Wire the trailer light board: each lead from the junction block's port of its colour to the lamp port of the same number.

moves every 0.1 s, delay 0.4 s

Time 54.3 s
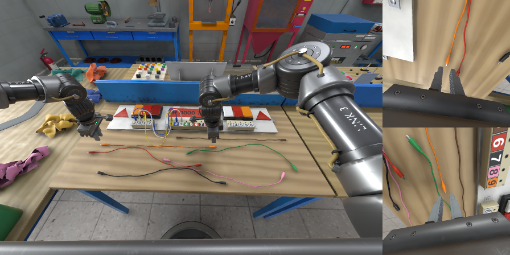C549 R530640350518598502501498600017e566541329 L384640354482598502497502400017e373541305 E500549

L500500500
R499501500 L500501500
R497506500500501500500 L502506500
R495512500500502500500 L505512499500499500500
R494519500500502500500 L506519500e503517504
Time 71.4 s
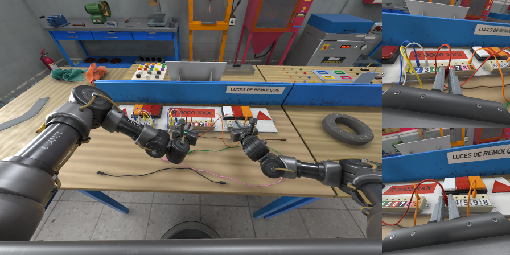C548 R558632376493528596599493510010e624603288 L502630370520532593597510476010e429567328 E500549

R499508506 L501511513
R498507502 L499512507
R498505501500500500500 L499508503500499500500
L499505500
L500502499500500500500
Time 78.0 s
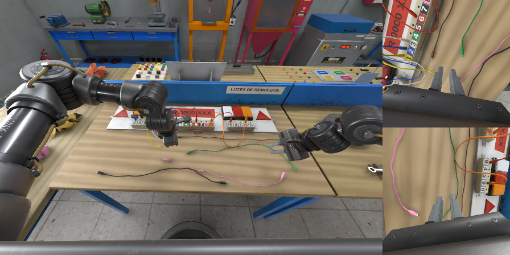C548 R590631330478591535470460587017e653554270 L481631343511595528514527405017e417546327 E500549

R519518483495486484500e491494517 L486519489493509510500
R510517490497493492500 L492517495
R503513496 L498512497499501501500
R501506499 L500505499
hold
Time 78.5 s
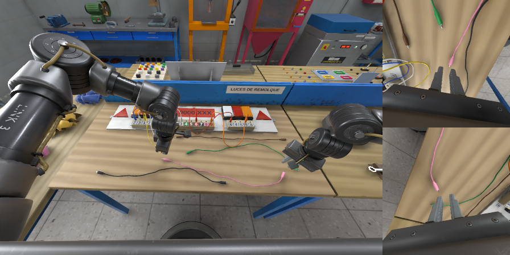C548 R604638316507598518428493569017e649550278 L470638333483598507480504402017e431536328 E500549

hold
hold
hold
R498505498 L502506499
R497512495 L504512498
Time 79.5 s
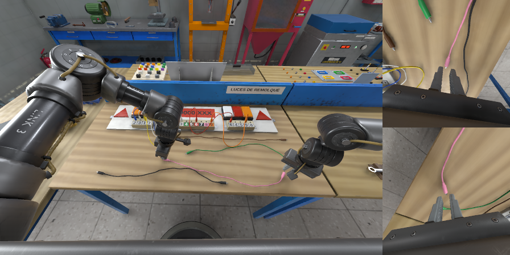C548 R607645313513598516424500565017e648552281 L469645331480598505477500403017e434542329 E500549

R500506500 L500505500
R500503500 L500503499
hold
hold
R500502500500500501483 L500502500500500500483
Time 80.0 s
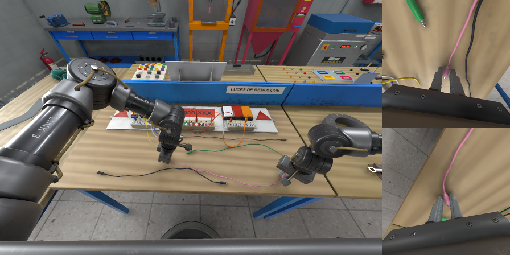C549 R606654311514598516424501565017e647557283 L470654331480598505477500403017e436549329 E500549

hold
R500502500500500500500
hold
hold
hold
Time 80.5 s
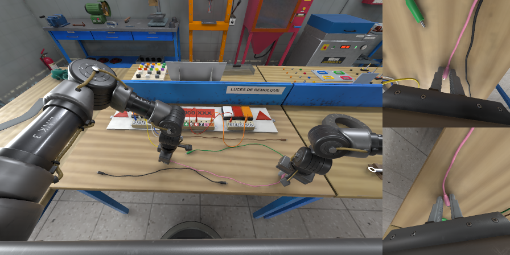C548 R606654311514598516424500565012e647558283 L470654331480598505477500403017e437549329 E500549

L500502502500500500500
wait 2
R498494502 L501494502
R498486503500501502500 L502485503501500499500
R497473506502506507500 L505473504503496495500
R496465509505513513500 L509464506507491490500
R494463513507518518500 L513463508510487485500
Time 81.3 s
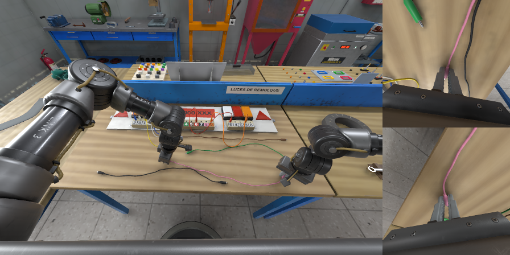C548 R606654311514598516424500565010e647558283 L470654331480598505477500403010e437549330 E500549

R493467517508522522500 L516466511512484481500
R492473523509524525500 L521474515512483480500
R490480528509525525500 L525481518512483480500
R489487532509524525500 L528489520512484481500
R488493534509524525500 L530494522513484480500e496512501
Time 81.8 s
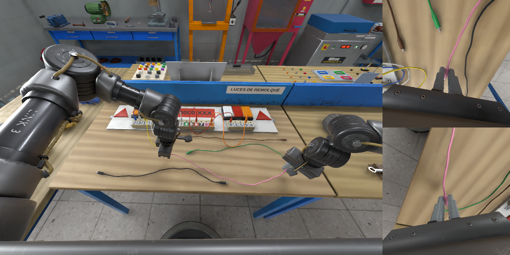C548 R604642314501598520436485576010e652552273 L474641333491599512487511401010e429540329 E500549

R488496535509524525500 L531497522513483480500
R488497534509525525500 L531497522513483480500
R488498534509525525500 L531498522513483480500
R488498534510525525500 L531498522513483480500
R488498534510524525500 L530498521513484481500
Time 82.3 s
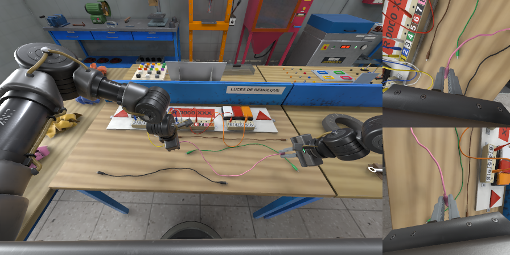C548 R599632328474588540485455588010e657553257 L486632342518592534523529407010e420540327 E500549

R488498534509525525500e494514518 L530498522514484481500
R488499535509525525500e492515525 L530498522514483480500
R488499535509525525500 L529499523513483480500
R490501535509525525500 L527500525513483480500e525521499
R492502534509525525500 L524501527513484481500
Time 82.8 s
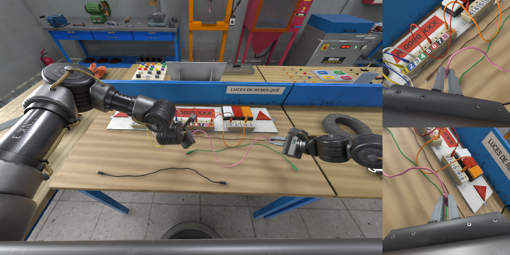C548 R593631346463565566543448574010e657558257 L502631353532573560560533427010e424552329 E500549

R494503535509525525500 L520502530513483481500
R495505535509525524500 L516502534513483481500
R496506536508523522500 L512504535512485482500
R497507535507520519500 L509504536511487484500
R497507532504513512500 L507504533508492490500
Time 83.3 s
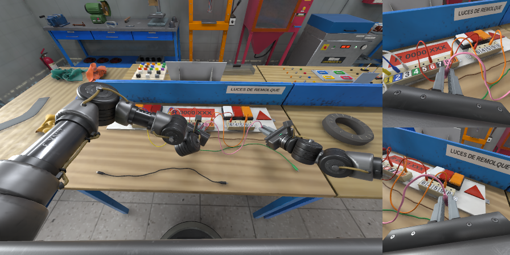C549 R588630364474538589587469539010e651569271 L516630366531546583587521456010e435564328 E500549

R497507526 L505504527
R498509518500501501500 L504507518
R498510510 L502510510
R499510504 L501510504
R499507501 L501507502
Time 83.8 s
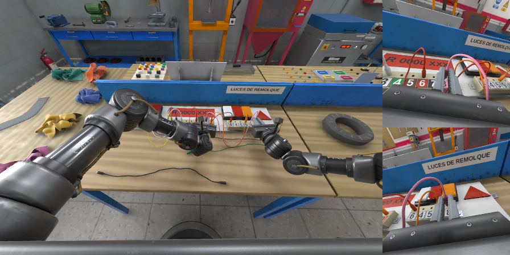C549 R587632381497521598600499503010e638586285 L522632383519521596598500481010e453569326 E500549

hold
R500501500
hold
hold
hold
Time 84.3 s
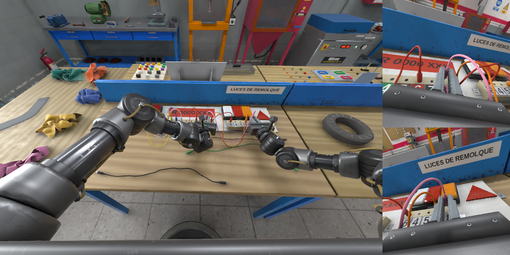C549 R587636387497521598600500503010e634589289 L523636389519521596598500481010e457571325 E500549

R500502499 L499503500
R500505499 L498505500
R500508500 L499508499
R499510500499500500500 L500510500499500500500
R499513500498500500500e496502504 L500513500498500500500
R500515500 L500516500497500501500
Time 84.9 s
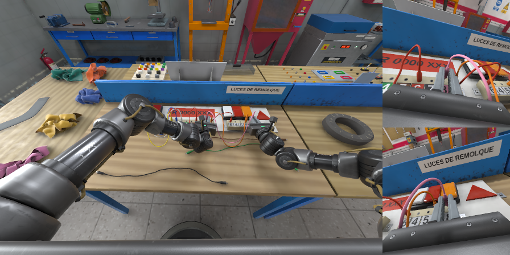C549 R587637387498521598600500503010e634589289 L523637389519521596598500481010e457572324 E500549

R500515501497500500500 L500517501
hold
hold
hold
hold
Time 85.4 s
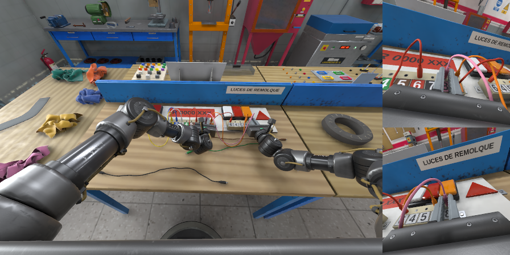C548 R587640388498521598600500502010e632591291 L523640390519520596598499481010e459574325 E500549

R500513501 L499515501496500501500
R500516501 L499519501
R500517501496500499500 L500519501
R500516501 L500518502495501502500
R500509501497500500500 L500511501496501502500
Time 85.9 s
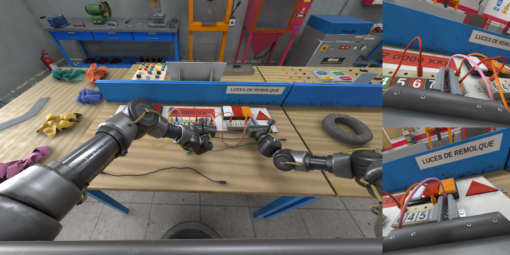C548 R587641388498521598600500502010e632591291 L523640390518520596598500481010e459575325 E500549

R500501501499499500500 L500503501498501501500
R500500500 L499502501
hold
R500499500500500500500
L499501501500500501500
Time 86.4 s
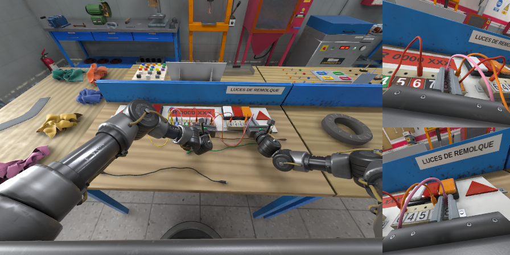C548 R587641388498521598600500502010e632591291 L523640390519520596598500481010e460575324 E500549

hold
hold
R500500500500500500510 L499501501500500500510
R500500500501500500507 L499501501500500500507
hold
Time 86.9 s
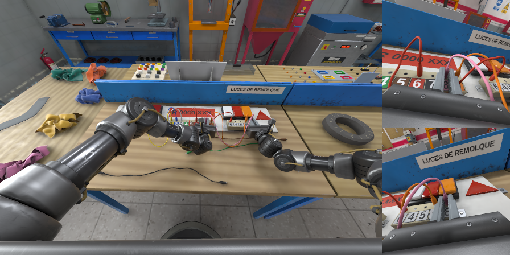C548 R587641387497521598600500503010e632591289 L523640389519521596598500481010e458574324 E500549

R499501500500500500500 L500501500
R500499496 L499500496
R500497489 L498498489
R501496480497497496500 L496496482497503504500
R501493471491491491500 L495494473493508510500
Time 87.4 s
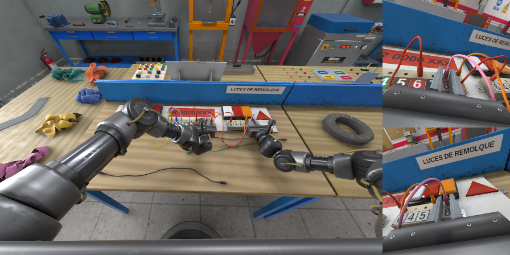C549 R587641387497521598600500503017e632591289 L523641389519521596598500481017e459574323 E500549

R503489466486486486500 L492491469490513516500
R504485465483482482500 L491488468487518521500
R506484467481481480500 L490486471485520523500
R508482469480480480500e522446480 L489484473484521524500
R512483471479480480500 L486484475483521524500
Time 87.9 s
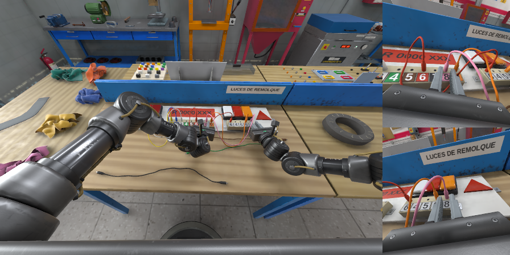C549 R587639378492529595599493510017e638587285 L521639380523529593596507474017e454570325 E500549

R518485473479480479500 L484484475483521525500
R526490477479480479500 L479487477483520525500
R532494483479480479500 L474490481483521525500
R536499490479481479500 L470496487483520525500
R537502495479481479500 L467500493483521525500
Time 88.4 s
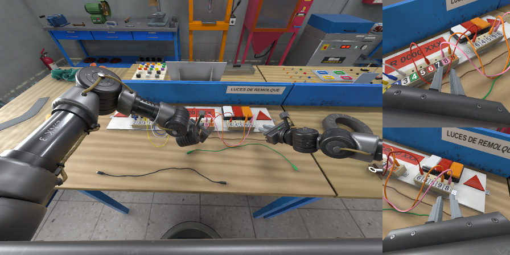C548 R591631363479562575583471548017e651562274 L515632366534562571573530438017e439554329 E500549

R537505498478480479500 L466505498483521525500
R537508500479480479500e476480540 L466508503483521525500
R536510504479480479500 L469512506483520525500
R535513506480481478500 L471515510484520525500
R533517508480481479500 L474518512485519523500
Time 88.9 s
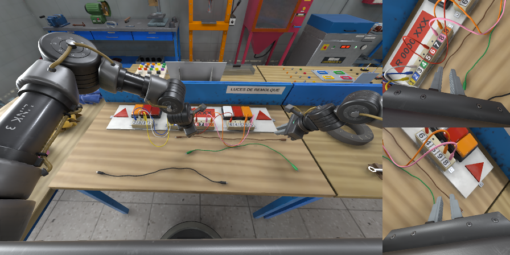C548 R607629356486590542549469582017e651549276 L502629359521590539531531410017e435535328 E500549

R530520508482482481500 L477521513486518521500e545525497
R522521507486487486500 L484521510490513515500e534532498
R512519504493493492500 L492520504495507508500e517530500
R505513502498498496500 L496513501e504519501
R502506499 L498506499
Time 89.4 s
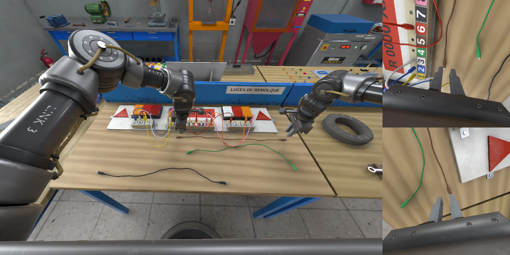C548 R625636358511599508510491599017e636543297 L487636364489599510488509401017e449534327 E500549

L500501499500500500500
R500500500
hold
R499501501
R498502500 L499503500500497500500
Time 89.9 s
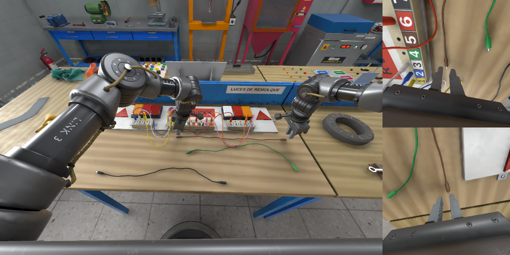C548 R629643359521598500501500600017e627546307 L484643366480598505479500402017e457545326 E500549

R498504501 L500505500500494500500
R498506502500501500500 L500507501500489500500
R498508503 L501507501500485500500
R497509503500501500500 L500509500500482500500
R497509503500501500500 L500510500500483500500
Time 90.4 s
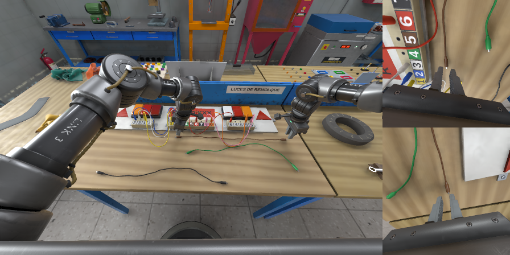C548 R629643359521598500501500600017e626547307 L484643366480598504481500402017e458545326 E500549

R496513502 L500514501500489500500
R497517502 L501516501
R499516501 L500516500501499500500
R500512500 L500512500
R500507500 L500508500500500500500
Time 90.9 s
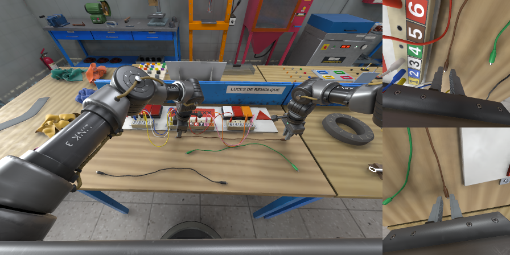C549 R628648361521598499503500600017e624550309 L484648366479598498507500400017e461552326 E500549

R499505499 L500504500
L500502500
hold
R500502500
R500502500500500501483 L500502500500500500483
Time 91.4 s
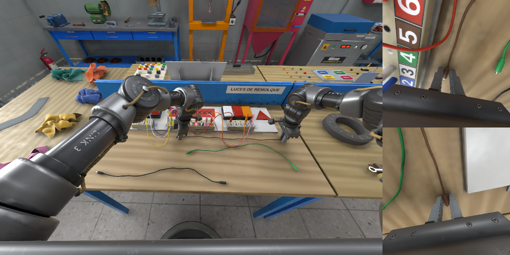C548 R627654361521598499503500600017e622554311 L484654366479598498509500400017e464558325 E500549

hold
hold
hold
hold
hold
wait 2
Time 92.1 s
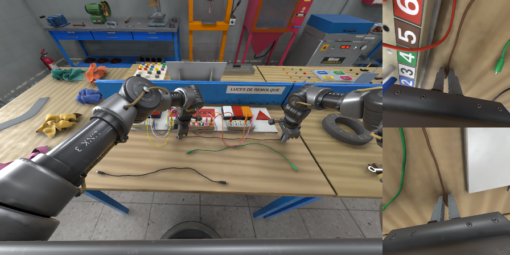C548 R627654361520598500503500600010e623554311 L484654366479598498509500400011e464558325 E500549

R500494501 L500496501
R499486498501501500500 L499490499
R497480483504505504500 L499483487503497497500
R495477466508509509500 L500479474507493493500e444477514
R493478456513512513500 L500478466512490488500
R492480454515514515500e555493429 L501482463515488485500
R490482455516515517500 L501485461516485483500
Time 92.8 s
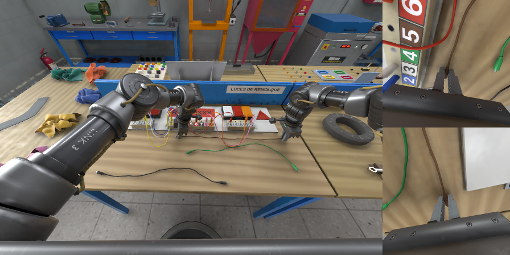C549 R627651360520598500504499600010e624552309 L484652365479598498510500400010e463556324 E500549

R484479457518517519500 L502486458517483481500
R475474464520519521500 L502482457519482479500
R462471486521521522500 L506473466521481478500
R452474510521521522500 L511468485521481478500e500498501
R449485530521520521500 L516476515521481479500
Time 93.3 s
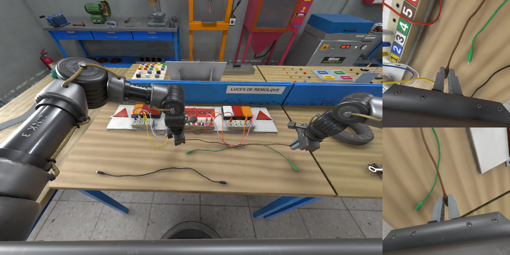C548 R623641339499598522528479594010e649548280 L484643348500598520532519407010e433548329 E500549

R448494540521520522500 L519487538521481478500
R449499542521520522500 L520496549521481478500
R451499540521520522500 L519498550521481479500
R453498538521519521500 L516500548521481480500
R457499538521519520500e472546548 L513502547521482480500
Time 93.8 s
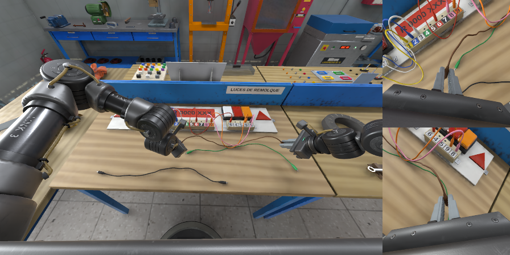C548 R602630341481579559568467566010e658553258 L489631342522579557568529433010e424549329 E500549

R463503546521520520500 L511504549522481480500
R472506551520520520500 L508504551521482480500
R483508551518518518500 L506505547517485484500
R492507546515515514500 L505504541512490489500
R497505538509509508500 L504504532507495494500
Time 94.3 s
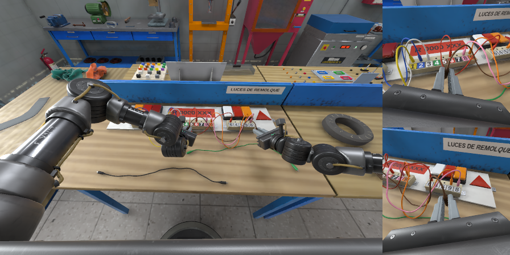C548 R579629361483546587594481529010e650567276 L498630366521545587594516469010e429561329 E500549

R498505529 L502504524
R499508520501501500500e489501511 L501507516
R499511512 L501509509
R499509506 L501509504
R499507502 L500506501
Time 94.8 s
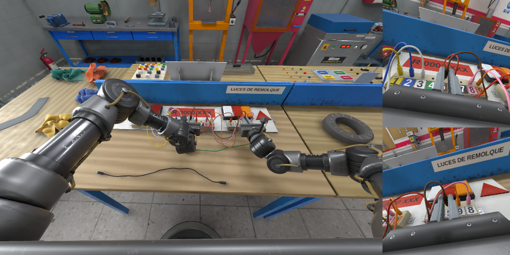C549 R573632383497521598600500503010e630590293 L501633386511520597599500489010e447562328 E500549

hold
R500501499
L500500500
hold
hold
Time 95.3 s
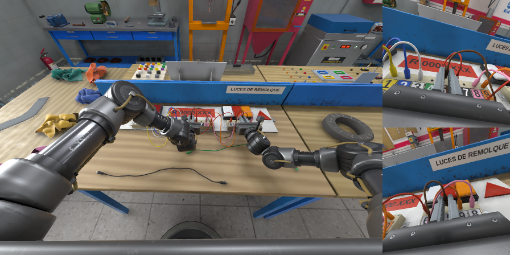C549 R572636388498521598600500502010e626591296 L501636389511521597599500489010e451563327 E500549

R500503500 L500502500
R500506500 L500505500
R500508500 L500508500
R500510501499500500500 L500510501499500500500
R499512500498500500500 L500513501498500500500
R499516500497500499500 L500516501497500500500
R500516501 L500517501
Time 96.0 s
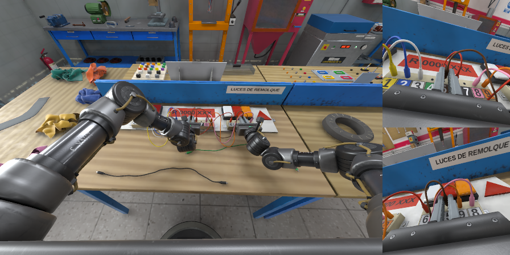C548 R572638388498521598600500502010e625592296 L501637389511521597599500489010e452563327 E500549

R500515501
hold
hold
hold
R500520501495499499500 L500515502496500501500
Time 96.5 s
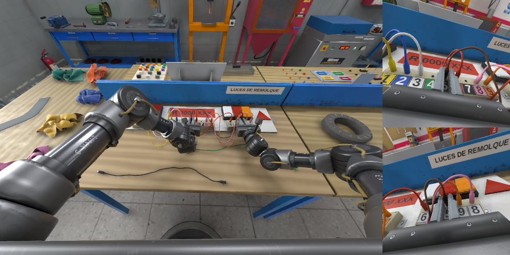C548 R573640389498520598600500502010e624594298 L501640391511520597599499489010e454566328 E500549

R500526502494499500500 L500518502495500501500
R500526502 L500519502
R500522502494500499500 L500518502
R500511501496500499500 L500511502496501501500
R500501500498500499500 L500503501498501501500
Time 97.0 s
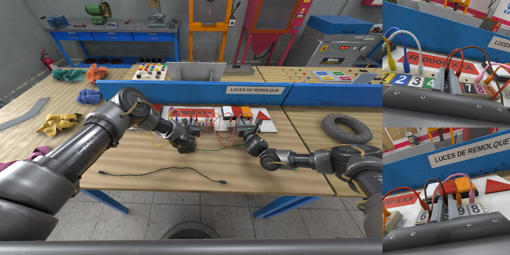C548 R573641390498520598600500502010e624595298 L501641391510520598599499490010e454567328 E500549

R500498500499500499500 L500502501
hold
hold
hold
R501498500500500500510 L500502501499500500510
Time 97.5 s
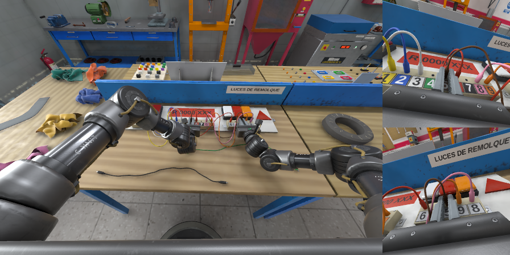C548 R572640388498520598600500502010e624595296 L501640389511520597599500489010e453566326 E500549

R501498500500500500507 L500502501499500500507
hold
R501498500501500500500
R499501499
hold
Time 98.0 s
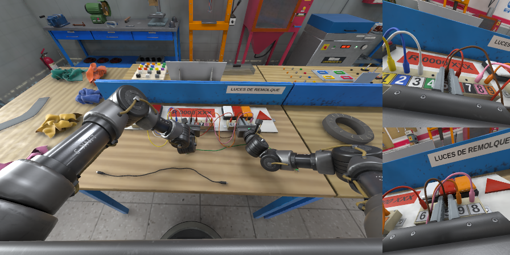C548 R572641388498521598600500502010e624594296 L501640389511521597599500489013e453565327 E500549

R499500496 L499500497
R500498489 L499498493
R501494476494499499500e515488493 L498497486498501502500
R503489461486498498500e530470487 L497495477493504505500
R505484457481497497500e536457485 L497494474489506508500
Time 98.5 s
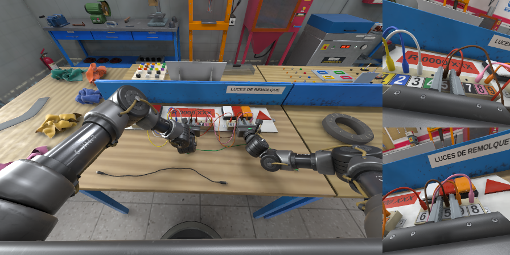C549 R572640388498520598600500502017e624594296 L501641389511521597599500489017e453566326 E500549

R505484464482496497500e532453488 L498493478488507509500
R506485473484497497500e525452492 L498494483487508509500
R507488477486497497500e518453495 L498494487487508509500
R509488477486497497500 L498494487487508509500e484480502
R513490475484497497500 L499493485486508510500
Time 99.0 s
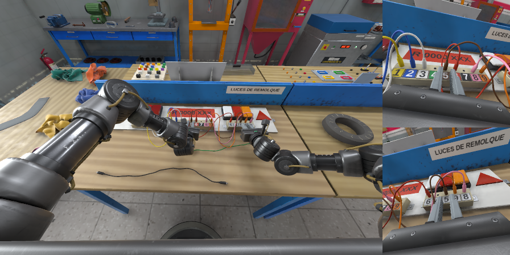C548 R573636373496538592600498505017e634585291 L500639380514532593598506483017e447562328 E500549

R516491475483498497500 L498491484485509510500
R519492474483498496500 L498491484484509511500
R527496471479498495500 L497490481481511513500
R537501467474497494500 L497488476477513516500
R544503463471497494500 L497489471474515518500
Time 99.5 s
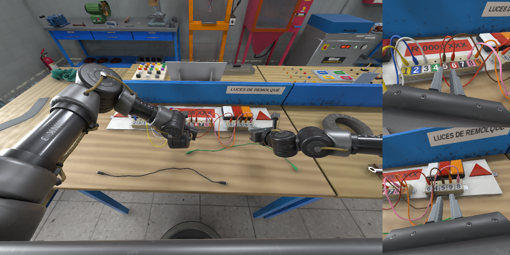C548 R578629360493560580599495512017e643563288 L500636373520556581593516466017e439552329 E500549

R545505462470496494500 L497495468473516519500
R545507462470496494500 L497502467472516519500
R544509463469496494500e501484496 L497508469472516520500e529490496
R543512464470496494500e497487503 L498513471472516519500e538498496
R542513465470496494500 L499516471473516519500
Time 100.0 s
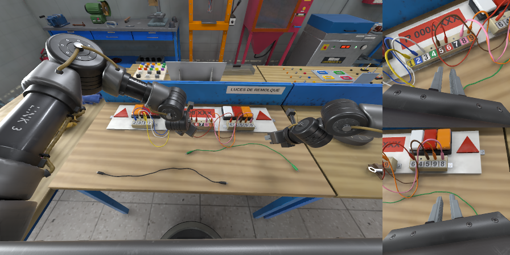C548 R593629344496586550598493520017e647548283 L498631361516585550577521440017e437536328 E500549

R542518465471496494500 L499518473476514517500
R539521467474496495500 L500521477481511513500e538526496
R528522476481497496500 L499519485488506508500e521527499
R513520488 L498516493e510520500
R503512496 L498509499
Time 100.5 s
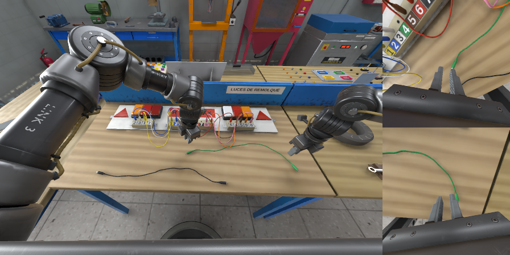C548 R615634326502600502595497530017e648542280 L497636346491600504551508414017e451532326 E500549

hold
R499500500
hold
L500500500
R500501501 L500501500
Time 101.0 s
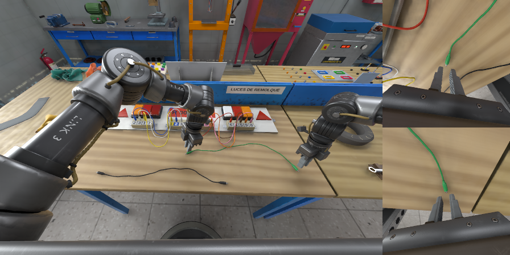C549 R624643318507598481594500534017e645545285 L496643340481598491544500410017e462542325 E500549

R499504502 L502504501
R499510504 L504509501
R498516507 L506516503
R498520508 L506520503e508520499
R499518505 L504519502e505521499
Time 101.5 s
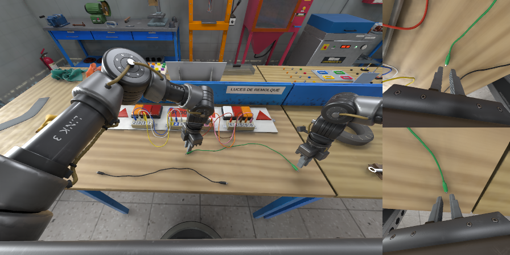C549 R624644318507598481594500534017e645545286 L496643341481598491544500410017e461542325 E500549

R499514502 L501515501e502516500
R500510499 L499510500e500511500
R499508499500500500500 L499508499
R500506500 L500505500
R500504500 L500504500
